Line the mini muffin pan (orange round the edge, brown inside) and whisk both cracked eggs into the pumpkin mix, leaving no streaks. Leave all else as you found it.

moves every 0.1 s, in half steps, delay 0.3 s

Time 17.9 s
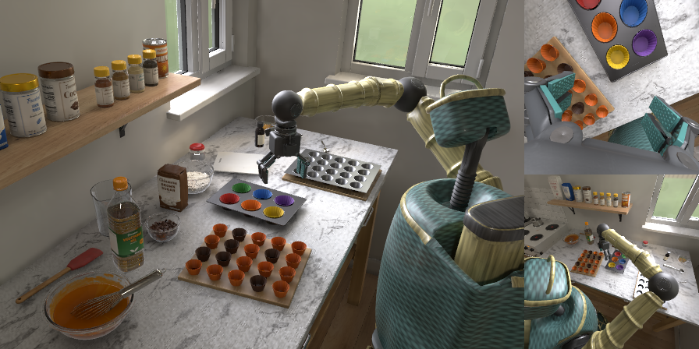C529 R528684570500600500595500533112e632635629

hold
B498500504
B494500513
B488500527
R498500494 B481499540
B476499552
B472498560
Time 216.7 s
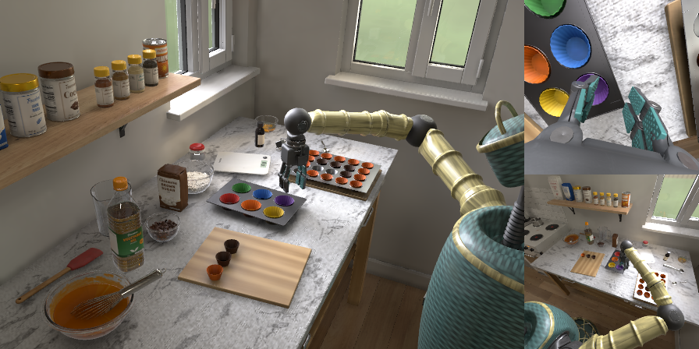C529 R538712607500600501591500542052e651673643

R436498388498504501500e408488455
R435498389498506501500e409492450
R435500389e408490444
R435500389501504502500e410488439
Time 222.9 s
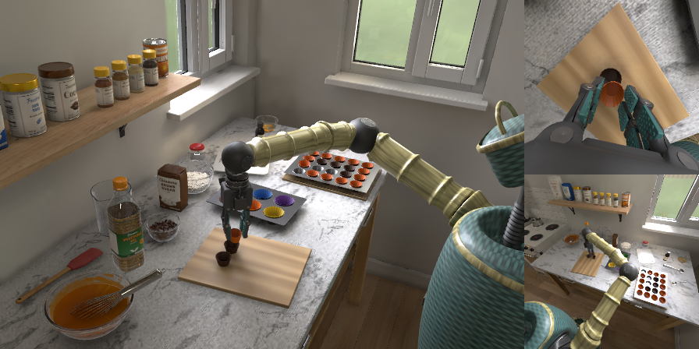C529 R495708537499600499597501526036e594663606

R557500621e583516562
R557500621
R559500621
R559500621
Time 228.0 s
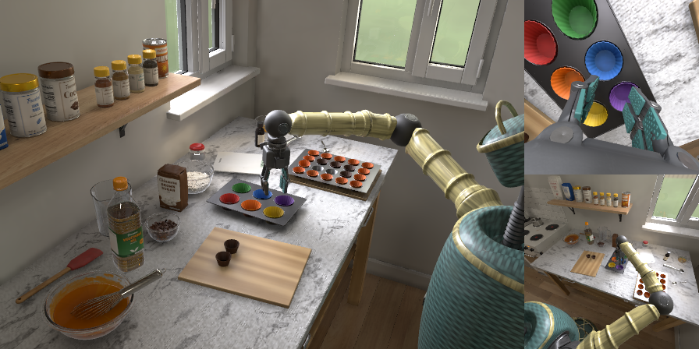C529 R523712600500600500597499526052e636670637

R443498387
R443500387
R445500387
R445500387e421498434
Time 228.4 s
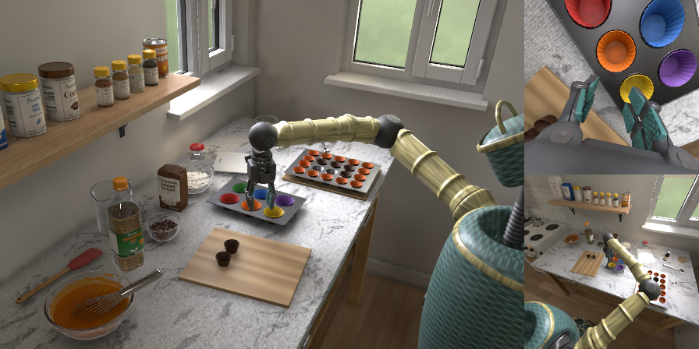C529 R510712575500600501597499525052e618668627

R447500392
R457510416
R471520443
R486520473
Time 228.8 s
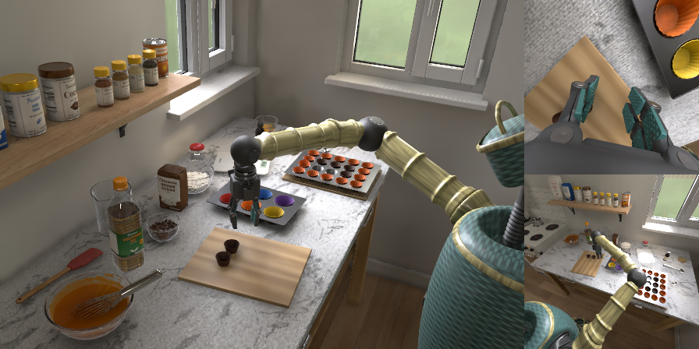C529 R500712553500600501597499525052e600665613

R495512493
R501504502
hold
R500500500
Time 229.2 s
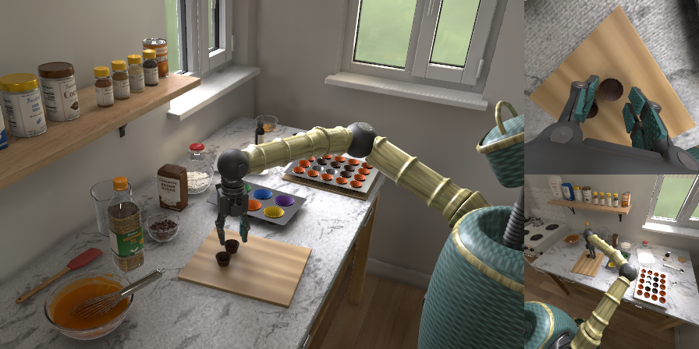C529 R491715536500600501597500525052e591666604

hold
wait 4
R503500501
hold
hold
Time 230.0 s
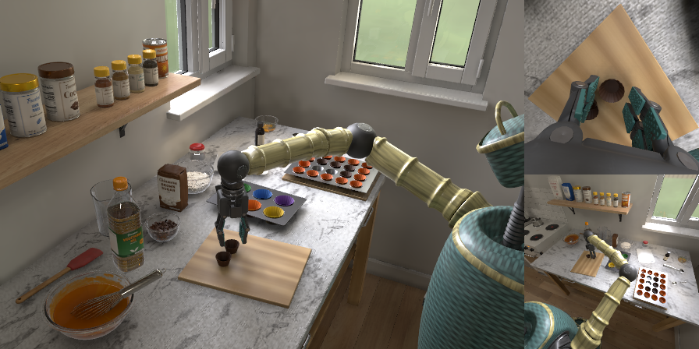C529 R491716536500600501597500525052e591667604

hold
R499516498499498498500
R499528498497498499500
R499526498
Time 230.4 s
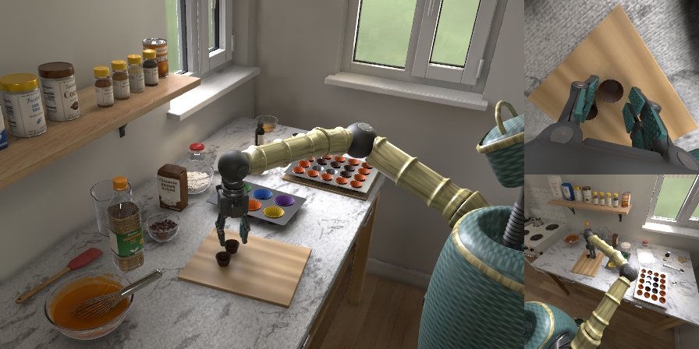C529 R492716537500600501597500525052e591667604

R500514500
hold
hold
R502500499500500500485
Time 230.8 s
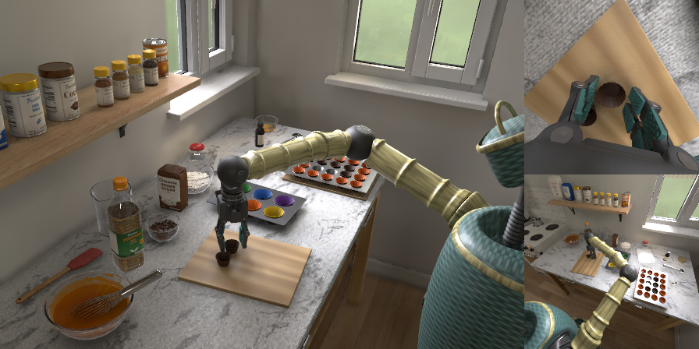C529 R492721537500600500597500526052e591669605

hold
hold
R499500498500500500492
hold
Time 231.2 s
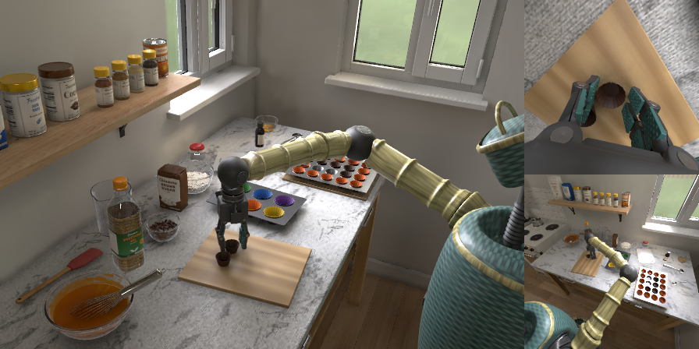C529 R492721537500600500597500526044e591669605

hold
hold
hold
R500474500500500500496
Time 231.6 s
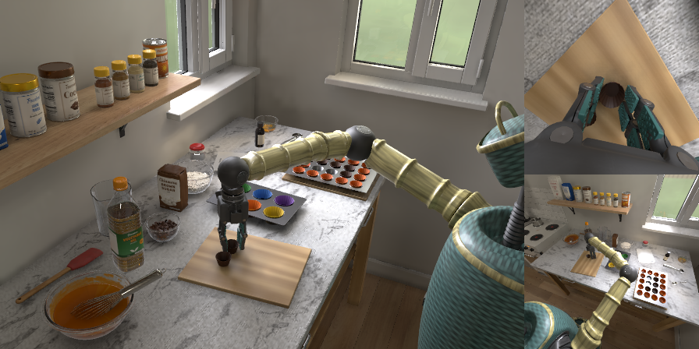C529 R492721536500600500597500526038e591669605

R504448505
R525438533
R550448566500500500496
R570470592500500500508e576496570
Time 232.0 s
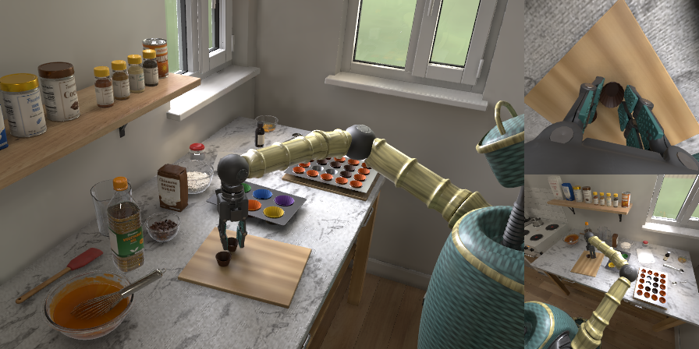C529 R492718537500600499597500526035e591668605

R577490604
R581500607501500497490
R584500608501500497509
R584500608499500498490e600514566
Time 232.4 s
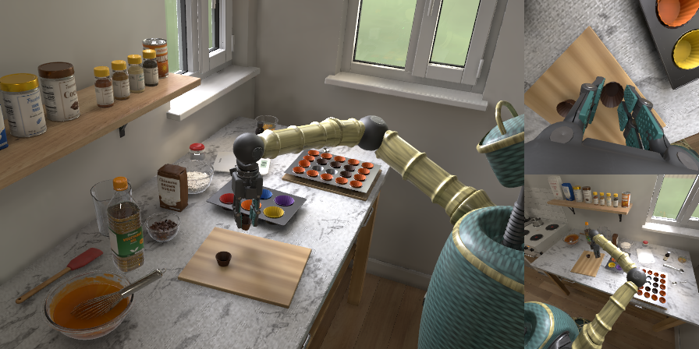C529 R503709552499600500597501526034e602664614

R584500608499500498490e605516561
R582500610501500497509e604520555
R582500609
R582500609
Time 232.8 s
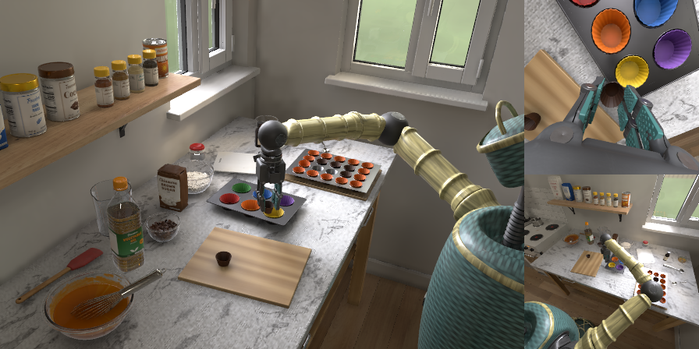C529 R521709575500600499596500526034e623666630

R584500608
R584500608e605520531
R581500607500500500500e602524525
R582500609e600522520
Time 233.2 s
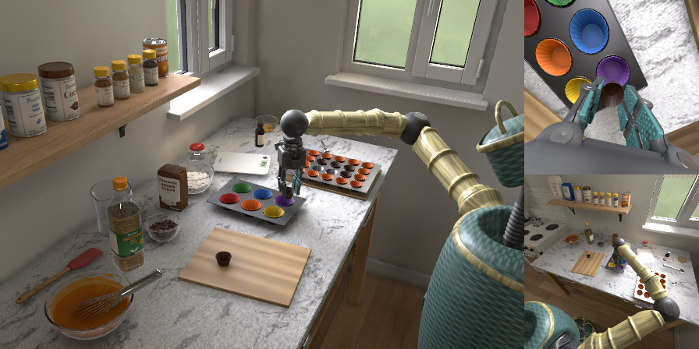C529 R538709599500600500597500526035e646670641

R583498606e598520514
R583500606e591518509
R581500607e587522506
R581500607
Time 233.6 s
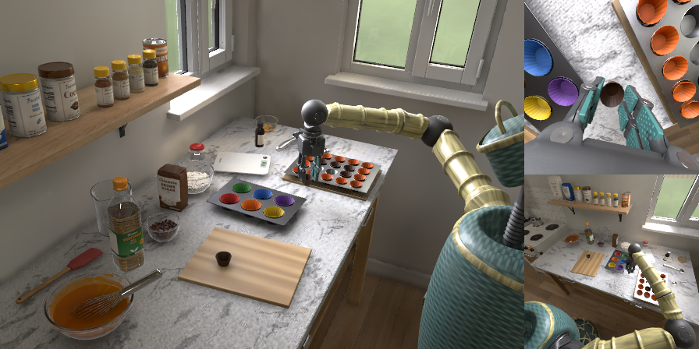C529 R556709623500600499597501526035e669675647

R576502600
R560512579
R540522552
R517520525
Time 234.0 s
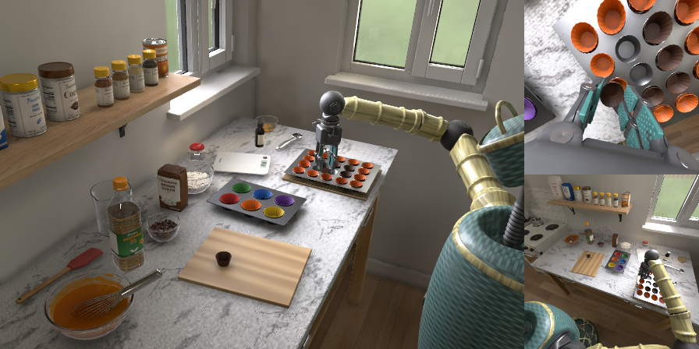C529 R574709647500600499597501526035e689679649

R504512505
R499504498
R499502498
hold
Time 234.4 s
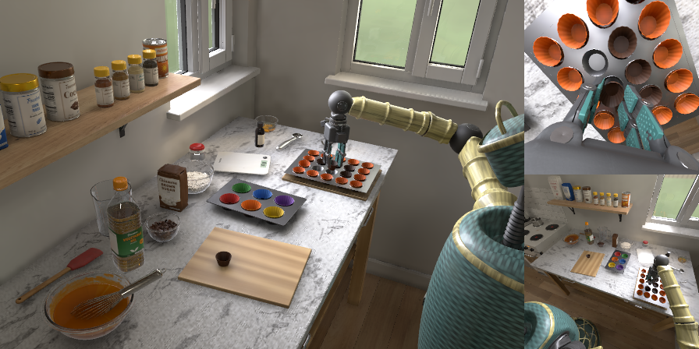C529 R581712657500600499596500526035e698682649

hold
hold
hold
hold
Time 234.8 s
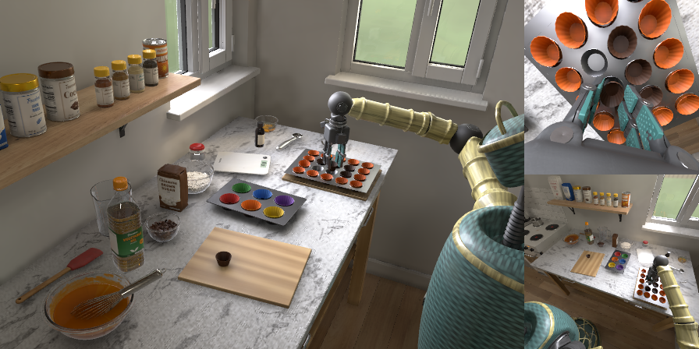C529 R582713657500600499597500526035e699682649

R499498498
R498498496
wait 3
R499514498
R499528498
R500526500
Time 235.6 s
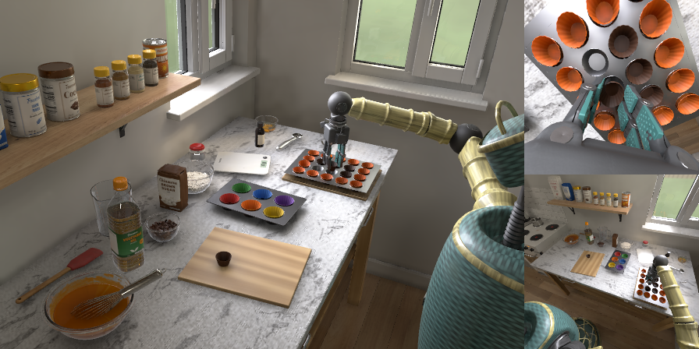C529 R581713656500600499597500526035e698682649

R500512500500500500516
R501504497
hold
hold
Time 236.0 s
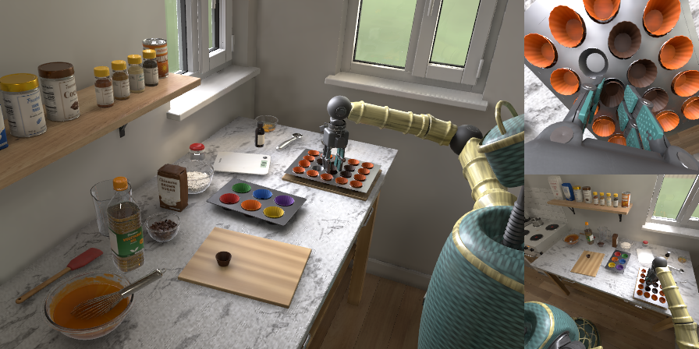C529 R581718656500600499597500526035e699683649

R497494497
R493476488
R483460475e477490501
R460466443e460488502
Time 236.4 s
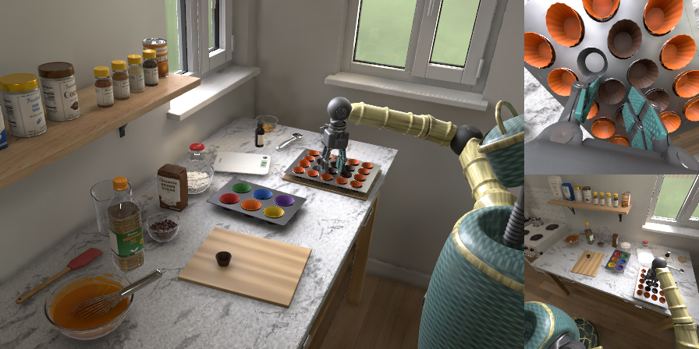C529 R582718656500600499597500526052e699683649

R437486414e440484502
R425498397e426482501
R424498394e421482499
R424498394e415482495
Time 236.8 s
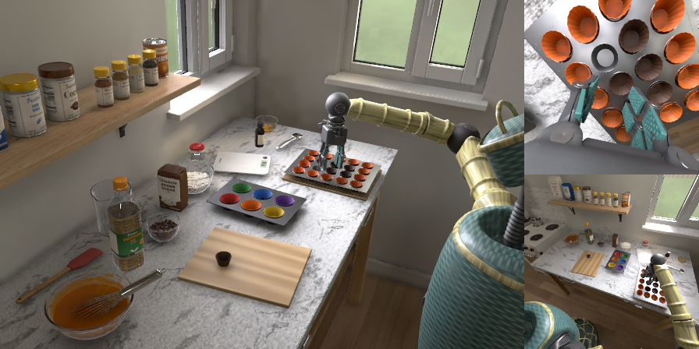C529 R579713653500600499597500526052e694681649

R424500394e414480492
R424500394e410482489
R424498394e406482484
R424500394e402486479
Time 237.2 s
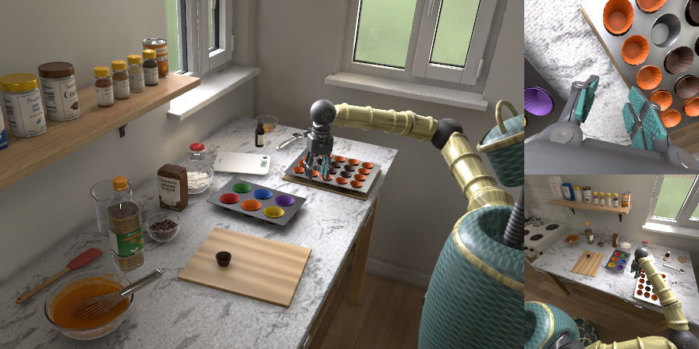C529 R561712628500600500597500526052e677677648

R424500394
R424500395
R426500395
R426500395e399486458
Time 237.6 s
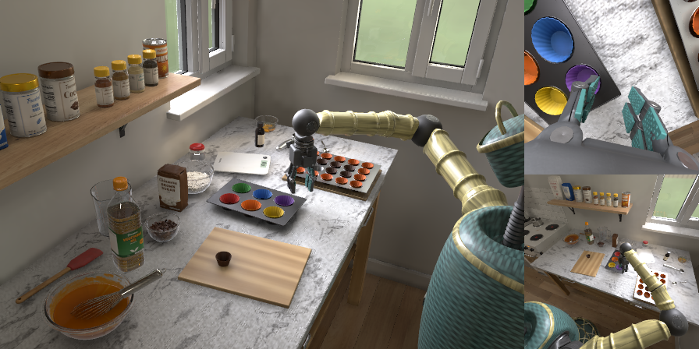C529 R547712607501600500597499526052e656673644

R424500394e397490453
R424500394e399490448
R424500395e403486442
R424500395501502502500e405488436
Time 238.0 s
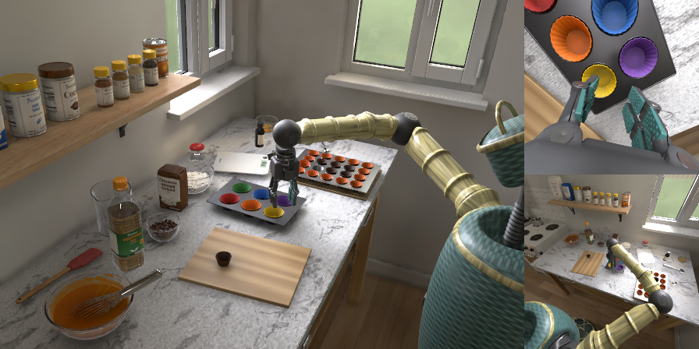C529 R530712584501600500597499526052e634669636

R424500395e404492430
R424500395e407494425
R424500395e411494421
R426500395e416496416
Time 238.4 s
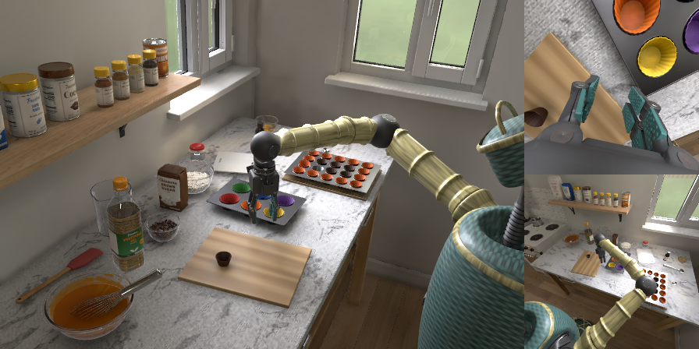C529 R512712558501600500597499525052e612666623

R429502400
R443510422
R462518447
R481518476
